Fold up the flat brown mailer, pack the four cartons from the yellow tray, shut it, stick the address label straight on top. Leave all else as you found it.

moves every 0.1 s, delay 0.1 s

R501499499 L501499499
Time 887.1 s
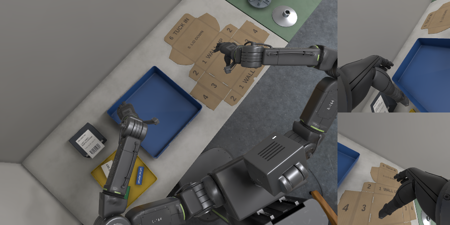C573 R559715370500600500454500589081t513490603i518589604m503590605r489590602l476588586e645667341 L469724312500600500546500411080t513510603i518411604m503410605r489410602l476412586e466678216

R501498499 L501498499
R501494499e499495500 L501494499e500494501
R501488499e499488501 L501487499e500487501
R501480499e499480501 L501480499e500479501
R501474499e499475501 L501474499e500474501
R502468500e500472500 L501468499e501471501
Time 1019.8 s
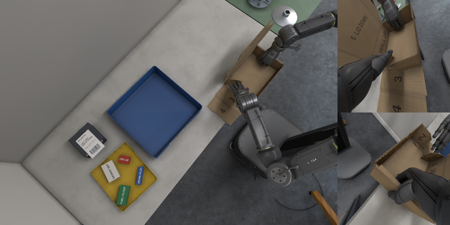C573 R636778404519593531443536426006t514532602i518550603m503551603r490551601l477552591e708715429 L589769344498599488489487401024t547413563i522381584m504371586r485380585l467399574e613725260

L491478453503492500500r500501500
L507493455505485501500
L521506455507480501500r500497496
L528512455507478501500e547477449
L530514456508478501500e562487456
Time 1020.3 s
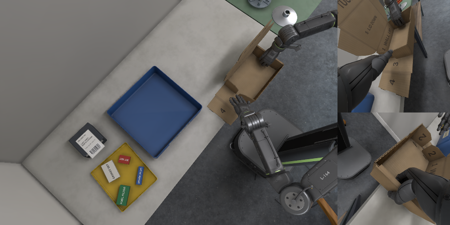C573 R636778404519593531443536426006t514532602i518550603m503551603r490551601l477552591e708715429 L590764324498600494506494400024t547413563i522381584m504371586r486382586l466399574e615709238

L530514456508478501500e577496464
L530515455508478501500e585496471
L529515453507478502500r500501500
L527525457507479502500r499498497
L523537464507481503500
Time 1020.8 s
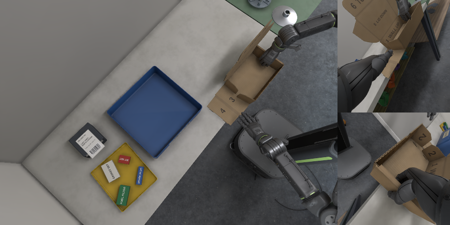C573 R636778404519593531443536426006t514532602i518550603m503551603r490551601l477552591e708715429 L603769305497600506537507407024t547413563i522381584m504371586r486382587l466398574e645704223

L516552477508486503500
L508561490507491504500l500498498
L502560498506495504500r500497496
L499552502505498503500l500498498
L498536502503499502500l500498498
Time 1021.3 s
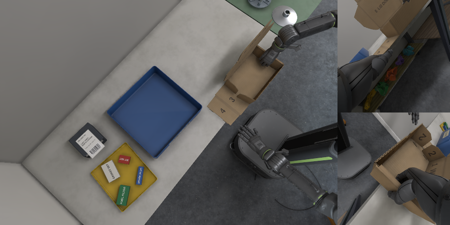C573 R636778404519593531443536426006t514532602i518550603m503551603r490551601l477552591e708715429 L608791298490598516551519416024t547413563i522381583m504371586r485381585l466397572e659707224

hold
Ll500499498
hold
hold
L491500507l500499499
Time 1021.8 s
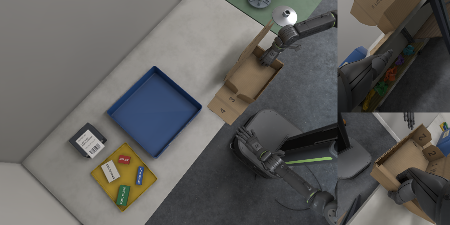C573 R636778404519593531443536426006t514532602i518550603m503551603r490551601l477552591e708715429 L608798298488598518552521417024t547413563i522381583m504371586r485381585l467397572e655711226

L482500513500501500500
L474500518500502500500
L472499519l499499498
L473493518499503499500
L477485515499503499500
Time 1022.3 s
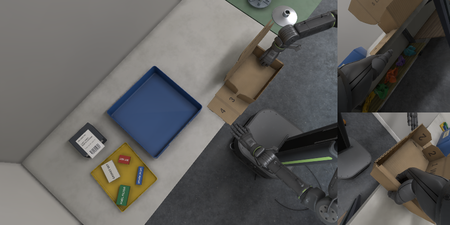C573 R636778404519593531443536426006t514532602i518550603m503551603r490551601l477552591e708715429 L600798304489598518550521416024t547413563i522381583m504371586r485381585l466396571e650714229

L483472510498505499500l500499499
L488462505497508499500
L491455503495512498500i500498497e470468484
L491453503493516497500l500499499e457460485
L491456506491518496500m499500500r500501500
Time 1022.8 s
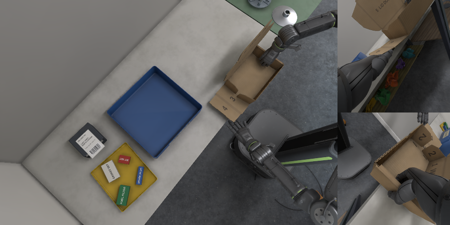C573 R636778404519593531443536426006t514532602i518550603m503551603r490551601l477552591e708715429 L594784307492599514541516410024t547413563i522381583m504372587r485381585l466396571e641709227

L491459508489520496500r500498497
L491463511488520496500i500498497m500500499
L490465514488521497500m500499499
L489468517489521498500i501497495
L489470520491522499500i502496494
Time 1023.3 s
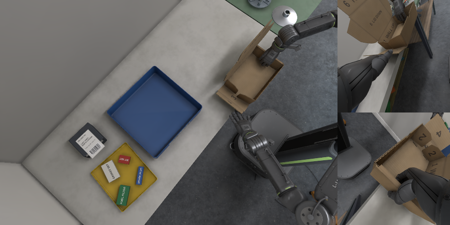C573 R636778404519593531443536426006t514532602i518550603m503551603r490551601l477552591e708715429 L590768310499600499513499401023t547413563i521384587m503371585r486381586l466395570e618691226

L490475523495522499500i502495492
L492480525500523499500i502495493
L495485528504523499500i501495492
L497488530506523498500i501496493
L498491529506520498500i501496493
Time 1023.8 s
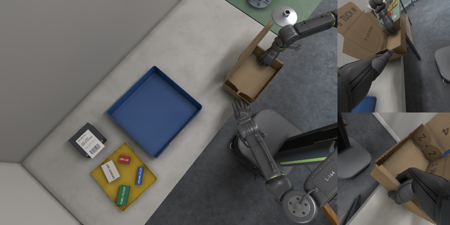C573 R636778404519593531443536426006t514532602i518550603m503551603r490551601l477552591e708715429 L587758319499600495480495402024t547413563i522381583m503371586r486381585l466395570e606689233

L499494526506516498500i501497493
L500497517504510499500i501497493m500503502
L500499509i500498494
Li500499500m500499498
Li500500502
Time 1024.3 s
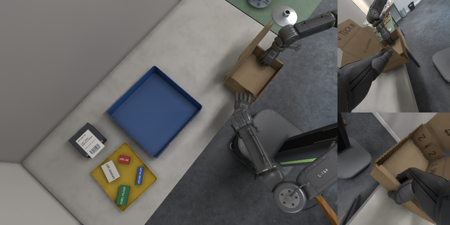C573 R636778404519593531443536426006t514532602i518550603m503551603r490551601l477552591e708715429 L587756327500600501463501407024t547413563i523378577m503374588r486381585l466395570e605700240

hold
Li499501502
Li499501502
Lt503501501i499503504r500499498
Lt516516510i498509510m500505505
Lt518540525i497518516m500512510r501505504l501502503
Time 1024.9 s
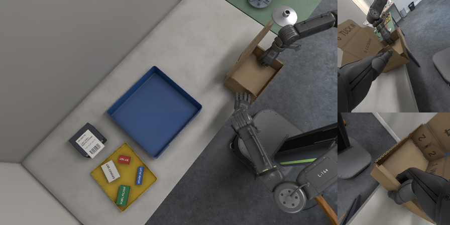C573 R636778404519593531443536426006t514532602i518550603m503551603r490551601l477552591e708715429 L587756327500600502463502407025t547413563i522379581m503372586r486381585l466395570e605700240

Lt499563536i496524518m500529516r502517512l504507508
Lt463575533i497523514m500526512r503524513l508513513
Lt454559517m500518507r502518508l508513512
Lm501513503
Lt485517497m501510502r501504500
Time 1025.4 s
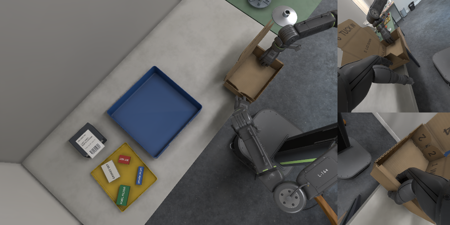C573 R636778404519593531443536426006t514532602i518550603m503551603r490551601l477552591e708715429 L586756327500600502463502407076t532494606i518409603m503403604r489406602l474407582e605700240

Lt491507498m501508501l502502501
Lm500504500
hold
Lm500499500
L498501502t499497501i500507501m500503499r500504500l500502502
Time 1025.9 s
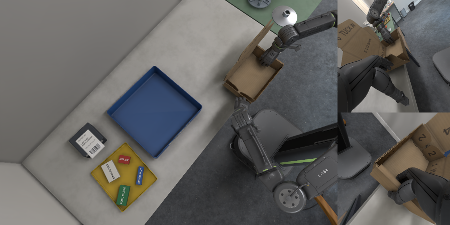C573 R636778404519593531443536426006t514532602i518550603m503551603r490551601l477552591e708715429 L586756327500600502463502407080t513511603i518411604m504415606r490410602l477412585e605700240

R501512502504501496500 L494503505503500503500t500491501i500508501m500504499r500510500l500506504
R500512502504502496500 L488505509505500505500t500489501i500507501m500504500r500512500l500508504
L485506513507500507500t500494500i500506500m500506500r500506500l500507504
L485506515508500507500t500496500i500505500r500503500l500502501
L491506517508501505500t500495500i500503500m500502500l500502501
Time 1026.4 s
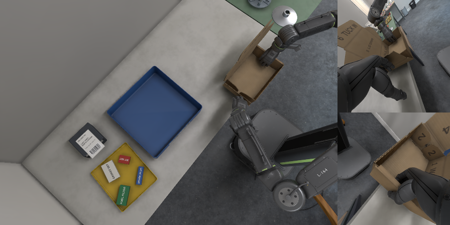C573 R635778404520593531442536427006t514532602i518550604m503551603r490551601l477552591e708715428 L583758330495600507463505407066t513500604i517422605m504422605r490422602l476420590e605702241

L498505517507501503500t500485500i500507500m500503500
L504504517506501501500t500499500i500501500m499500500r500501500
L507502516505500499500i500499500
L509501515505500499500m500499500
L510501515505501498500
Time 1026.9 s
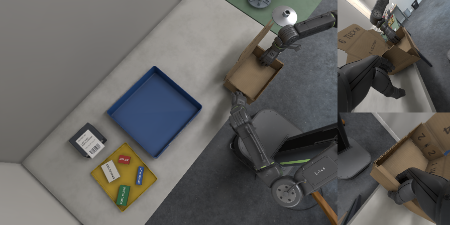C573 R635778404520593531442536427006t514532602i518550604m503551603r490551601l477552591e708715428 L583759337492598517462513409059t513496605i517425605m503424605r490423602l477422591e607708244

L510500514504501498500
L510499514504501498500m500499500
L510497514
L509496513503500499500
L506497509502500499500m501499500
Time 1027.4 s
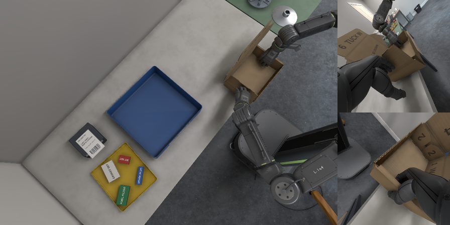C573 R635778404520593531442536427006t514532602i518550604m503551603r490551601l477552591e708715428 L588758343494597523461519410060t513497605i517424605m503424605r490423602l477422591e608711246

Lm501498500
hold
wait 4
L498502502
hold
hold
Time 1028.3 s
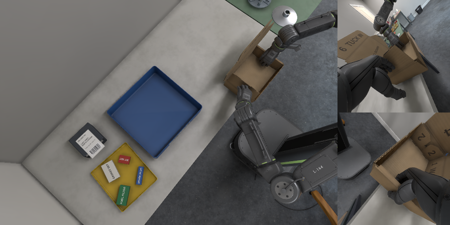C573 R635778404520593531442536427006t514532602i518550604m503551603r490551601l477552591e708715428 L589757344495597524461520410061t513497605i517424605m504424605r490423602l477422591e609712247

hold
L503499509501501499500m499499500
L507498517503501499500
L511499523506501498500
L514503525508501497500i500499500
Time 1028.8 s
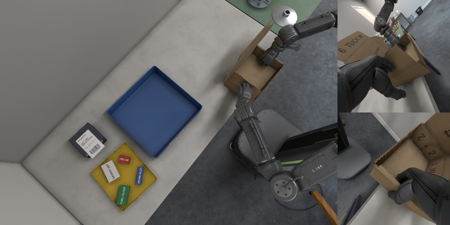C573 R635778404520593531442536427006t514532602i518550604m503551603r490551601l477552591e708715428 L591757347495596526461523411060t513497605i517425605m503423605r490423602l477422591e609713248

L515510523509502496500m501500500
L515515522508502496500i501492500m500501500
L514520519503501498500i501490499m500501500
L511523516497500501500i501490499
L507523512491501504500i501493499
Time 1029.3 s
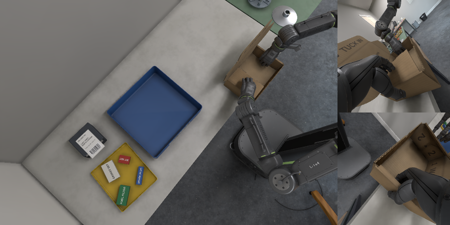C573 R635778404520593531442536427006t514532602i518550604m503551603r490551601l477552591e708715428 L597761356500593536460533414061t513497605i517424605m503423605r490423602l477422591e612721254

L503522508487503506500
L499518505487505506500i500501500
L497513503489507505500i500504501
L496508501493505503500
L497505501496503502500
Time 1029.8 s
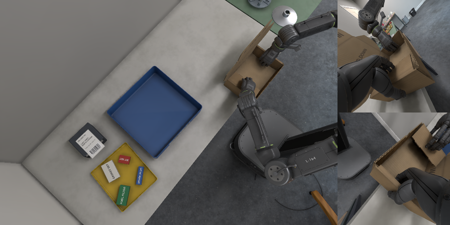C573 R635778404520593531442536427006t514532602i518550604m503551603r490551601l477552591e708715428 L598769359495598521453516413062t513497605i518422605m503423605r490423602l477422591e610723260

hold
Li499502500
Lm501500501
hold
R501512502503502498500 L499502502498501500500t500495500i500499500r500506500l500505501
R501512501500504499500 L501504504496503500500
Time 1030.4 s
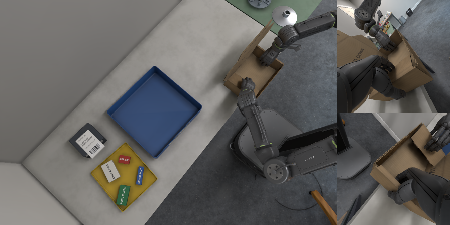C573 R635778404520593531442536427006t514532602i518550604m503551603r490551601l477552591e708715428 L598769359494598519452514414062t513497605i517423605m504423606r490423602l477422591e609723262

R502511500498506501500 L502505504494504500500m500500499r500505500l500505501
R502510500497506502500 L501506503493504500500t500496500r500505500l500505500
R502510500498505502500 L499506501493504501500t500496500r500505500l500505500
L498506500493504501500t500496500r500500501l500504500
L498506499494504501500t500496500l500505500
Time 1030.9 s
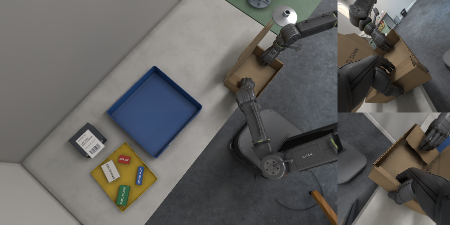C573 R635778404518595525435530430005t513531602i518548603m503550603r490551601l477552591e711716429 L599771359494599511447506415055t513490605i517422605m504423605r490431602l477432592e607723265

R502510500501501499500 L497506499494504500500t499496500r500498500l500505500
L497507499494504500500l500504500
L498506500493504500500t500497500l500505500
L498507499493504501500t500497500l500505500
L498506499494504501500t500497500l500505500
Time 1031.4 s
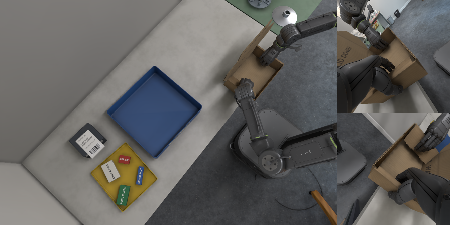C573 R635778404518595524435530430005t513531602i518548603m503550603r490551601l477552591e711716429 L598773359494600503442499419051t513486605i517422605m504423605r490429602l476439592e605723269

L498507499495504501500t500497500l500499500
L497506499496503500500t500497500
L497506499497502500500t500497500
L498506498t500497500
L498506498t500497500
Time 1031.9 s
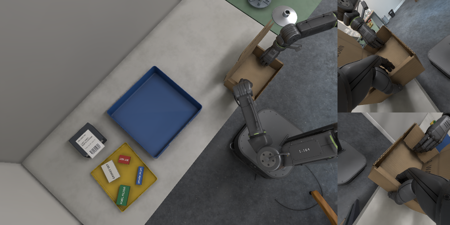C573 R635778404518595524435530430005t513531602i518548603m503550603r490551601l477552591e711716429 L597775358492600498438493422047t513482605i517422605m504423605r490429602l477439592e604723272

L498505498t500497500
L498505498t500497500
L498505498t500497500
L498505498t500497500
L497505498t500497500
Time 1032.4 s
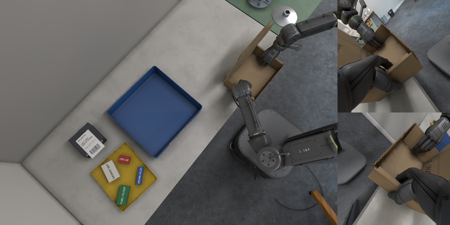C573 R635778404518595524435530430005t513531602i518548603m503550603r490551601l477552591e711716429 L596777357492600497438493422042t513477605i517422605m504423605r490429602l477438592e604723272

L497505498t500497500
L497506498
Lt500497500
Lt500497500
Lt500497500m500500501l500501500
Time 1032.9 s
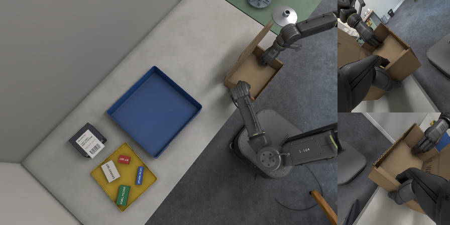C573 R635778404518595524435530430005t513531602i518548603m503550603r490551601l477552591e711716429 L595778357492600497438493422038t513473605i517422605m504423605r490429602l477438592e604723272

Lt500496500
Lt500494498i500504500m500503500l500489500
Lt501482492i500511500m500506499
Lt503472485i500517500m500509499r500502500
Lt504472484i500515499m500508499r500504500
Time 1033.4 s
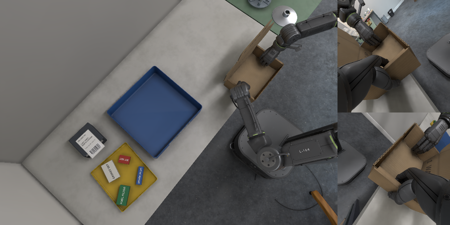C573 R635778404518595524435530431005t513531602i518548603m503550603r490551601l477552591e711716429 L595779356492600497438493422029t513469603i517428605m504427605r490428602l477427592e604723272

Lt504472485i500515498m500508499r500505500l500502500
Lt504473486
Lr500505500
Lt504473485r500503500l500501500
Li499512499m500505499r500502500l500502500
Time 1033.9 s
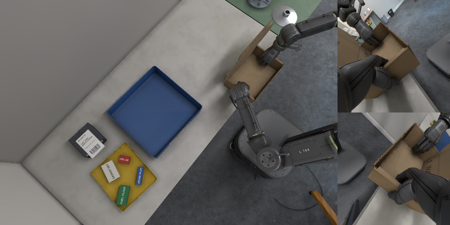C573 R635778404518595524435530430005t513531602i518548603m503550603r490551601l477552591e711716429 L595779356492600497438493422024t513467603i518431605m504430605r490431602l477429592e604723272

hold
Ll499500500
Ll500499500
L502499502
R504510502 L499499499504500497500
R505510503 L497499497507500494500
R506510505 L495498494510500492500t504474486r500503500
R507510505 L494498493510500492500t503475487i500515498m500508499r500505499l500501500
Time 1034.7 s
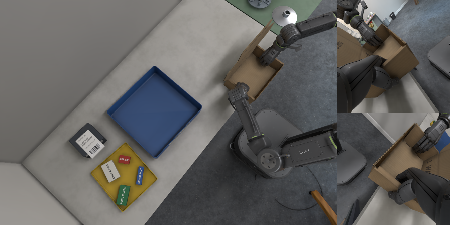C573 R635778404518595524435530430005t513532602i518548603m503551603r490551601l477552591e711716429 L594779355496600501438499422021t513463602i517430605m504430605r489430602l477430592e605723271

R507511505 L496498495508500494500t503479489i500516498m500509499r500506499
R506511505 L497499498504499497500t503482490i500517497m500510498r500507499l500503500
Lt502481490
Lt502480490r501506499l500504501
L497497498i500516497l500504501
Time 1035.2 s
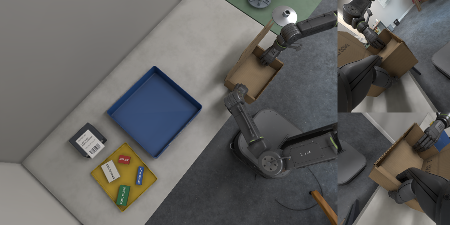C573 R636778404517595524435530430005t513534602i518550604m503553603r489552601l477552591e712716429 L594779354502600508437508423015t514460601i517433605m504432605r489432602l477430591e605723269

Lm500509498r500506499
hold
Lt502479489i499516497m500509498r500506499l500502500
hold
hold
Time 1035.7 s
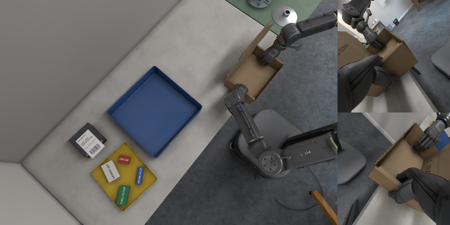C573 R636778404517595524435530430005t513534602i518550604m503553603r489552601l477552591e712716429 L594779354501600508436507423013t514459602i517434605m503434605r489434602l477432592e605723269

L497498499r500506499l500503500
hold
hold
Ll500504501
hold
L497498499501497499500
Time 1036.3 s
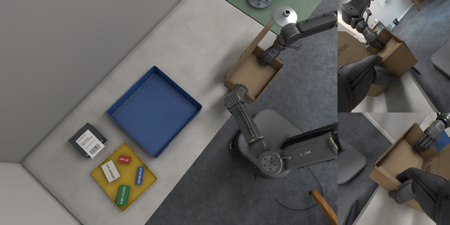C573 R636778404517595524435530430005t513534602i518550604m503553603r489552601l477552591e712716429 L594779354501600508436507423011t514459602i517435605m503435605r489435602l477433591e605723269

L497497499498497501500r501506499
L497497499495497504500t501480489l501502500
L498497499493497505500t501480489i500516496m500509497
L498498499494497505500i500517496m500510497
L499498500496498503500t501482491r500506499l500502500
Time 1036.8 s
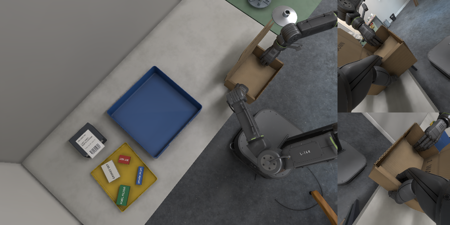C573 R636778404517595524435530430005t513534602i518550604m503553603r489552601l477552591e712715429 L593778354495600501437497422007t513456601i517437605m503436604r490436602l478434592e604722270

Lr500506499l500503500
L499499500t501483491i500515496m500507499r500504500
Lt501481491l500503500
Lm500508498
Lt501480490i499516496r500505499
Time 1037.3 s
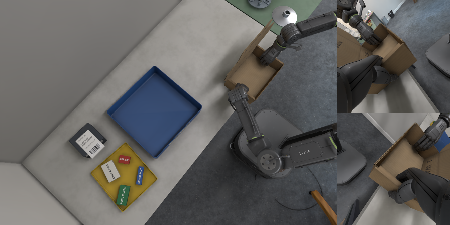C573 R636778404517595524435530430005t513534602i518550604m503553603r489552601l477552591e712715429 L593778354493600498437494422004t513455602i518438605m503438605r490437602l478437591e604722270

Lt502479489i499518495m501511497l500502500
hold
R505511503 L500502502497499502500
R504511502 L502505504494499505500t502478488l500502500
L503508505490498508500
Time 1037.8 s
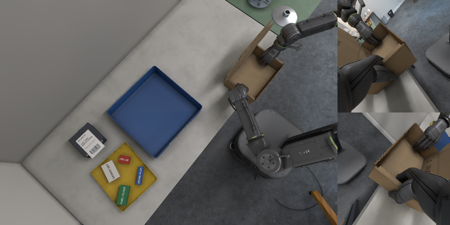C573 R636778404518595524435530430005t513534602i518550604m503553603r489552601l477552591e712715429 L593779354492600496438492422004t513455603i517439605m504438605r490438602l478438591e604722270

R503511501 L504510506486498511500
L503512505485498511500t503475486m500508498l499502500e492498518
R502511501500500499500 L502513505487499510500t505469481i500514496r500503500e490495517
L501513503491499507500e491495513
Ll500502500
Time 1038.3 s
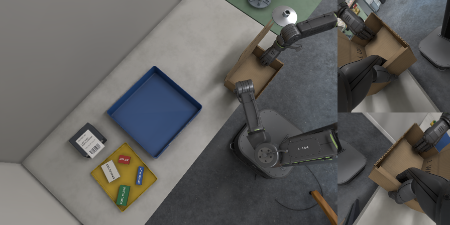C573 R636778404518595525435530430005t512532602i518549603m503551603r489552601l477552591e711716429 L593779354480596482441473424004t513457604i518440604m504440604r490440602l477441591e601721276

L502513503
L502513503494499503500
hold
hold
R501511501 L501508502497499501500t504473485i499513497m500507499
R501511500 L500503501500499499500t501488495i500505499m500503500r500501500
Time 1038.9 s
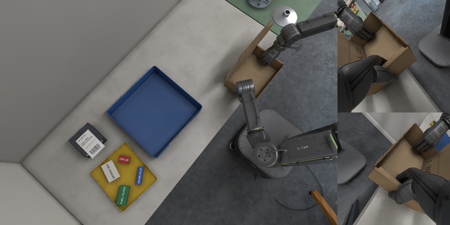C573 R636778404518595524435530430005t512532602i518549603m503551603r489551601l477552591e711716429 L593779354480596482441473424004t513457604i518440604m504440604r490440602l477442592e599720276

L500501502503499496500t500501500i500499500m500499500r500499500l500499500
L501499502506499494500
L502497503510500491500t500500499i500498500m500497500r500498500l500497500
L502495503513500489500t500500499i500497500m500497500r500497500l500497500
L501495502514500489500t500500498i500496500m500496500r500495500l500495500
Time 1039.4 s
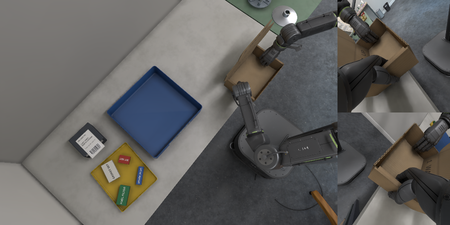C573 R636778404518595524435530430005t513532602i518549603m503551603r490551601l477552591e711716429 L594778355489599492439487422013t513464605i518439604m504438604r490438602l477440592e600719273

L501494502512500491500i500498500m500498500r500498500l500498500
L501496502508500494500t501496497i500501500m500501500r500501500l500501500
Lt501495497i500503500m500503500r500503500l500503500
Lt501493497i500504500m500504500r500504500l500504500
Lt501492497i500504500m500504500r500504500l500503500
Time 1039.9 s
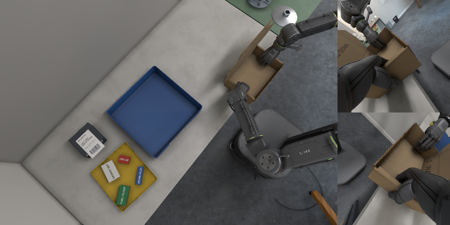C573 R636778404517595524435530430005t513532602i518548603m503551603r490551601l477552591e711716429 L595777356499600505438504422018t513468604i518438604m504437604r490437602l477439592e602720269

Lt501491497i500504500m500504500r500504500
Lt501490496i500504500m500504500r500504500
Lt500501500i500502501m500502502r500504500l500505500
Lt499503500i500502501m500502501r500504500
Li500503501m500503501r500504500l500505500
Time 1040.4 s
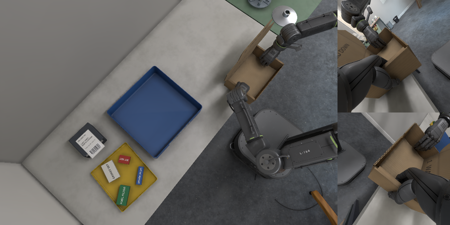C573 R636778404517596524435529430005t513532602i518548603m503551603r490551601l477552591e712716429 L595777356499600505438504422013t513469604i518443605m504442605r490444602l477444592e602720269

Lt500501500i500505500m500505500r500504500l500505500
Lt500501500i500506500m500505500r500504500l500505500
Lt500501500i500506500m500505500r500504500l500505500
Li500506500m500505500r500504500l500499500
Lt500501500i500506500m499505500r500504500l500499500
